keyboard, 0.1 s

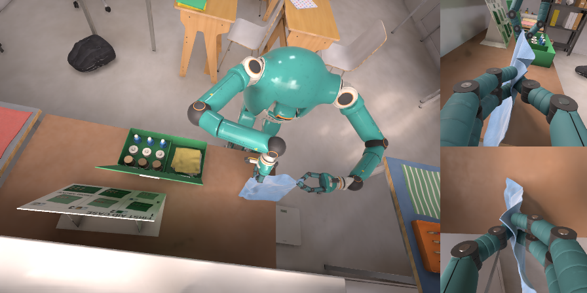R 319 810 267, 8 99 -13, 12 12 99, 0, tips 0 -6 147, 12 5 147, -12 5 148. L 524 812 249, -98 19 1, -1 -9 100, 0, tips 0 7 146, 12 -4 147, -12 -4 148. Base. Camera 1028, 17 89 43, 98 -18 0

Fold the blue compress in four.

R> d1 f5 w8 k1 L> d1 f6 w9 k1
